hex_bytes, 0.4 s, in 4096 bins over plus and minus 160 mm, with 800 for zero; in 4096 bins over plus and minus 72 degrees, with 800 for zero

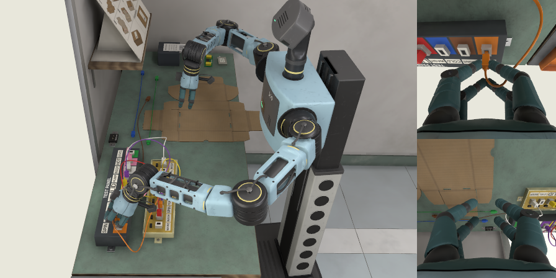R -53 991 1411, -15 99 -1, 2 0 -100, 29, tips 19 -22 131, 19 22 131, -19 22 131, -19 -22 131. L -256 1073 895, -50 87 7, -4 6 -100, 4, tips 19 9 129, 19 -12 130, -19 -5 129, -19 4 128. Base. Camera 1173, 2 64 77, 100 -4 0

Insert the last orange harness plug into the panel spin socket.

8067FA7FD800800800BE380080080080080080080080080080080080083D81585E800800800FFF800800800800800800800800800800800800800800800
